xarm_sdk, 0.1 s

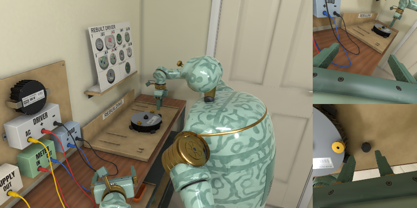R 541 -370 88, 0 0 -100, 27 -96 0, 44. L 329 301 147, 63 -75 -19, -75 -65 10, 110. Base. Camera -96 767 677, 46 -79 -40, -86 -51 3
right.set_servo_cartesian([541.5, -369.6, 88.4, 179.9, -0.1, 15.5])
right.set_gripper_position(342)
left.set_servo_cartesian([328.7, 300.8, 147.3, 151.2, -77.8, -20.5])
left.set_gripper_position(850)
base.move(0.0, 0.0, 0.0)

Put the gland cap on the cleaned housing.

right.set_servo_cartesian([541.4, -371.6, 79.9, 179.9, -0.1, 31.5])
base.move(0.0, 0.1, 0.0)
